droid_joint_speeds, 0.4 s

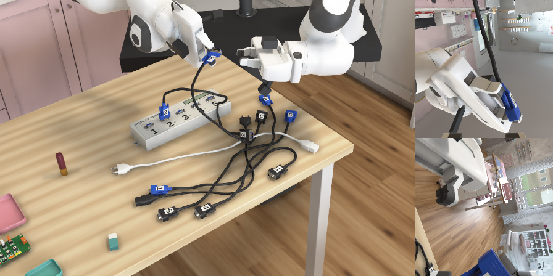R joints -41 69 77 92 -72 5 -68, 813 -116 1128, 67 68 -32, 44 -1 90, 54. L joints -18 60 58 78 70 48 48, 774 -33 1089, 10 -99 13, 99 12 11, 36. Camera 2045 -56 1852, -78 -5 -63, -2 100 -6

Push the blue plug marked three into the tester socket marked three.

[0.00, 0.00, 0.00, 0.00, 0.00, 0.00, 0.00, 0.44, 0.00, 0.04, 0.12, 0.00, 0.36, -0.22, 0.37, 0.55]
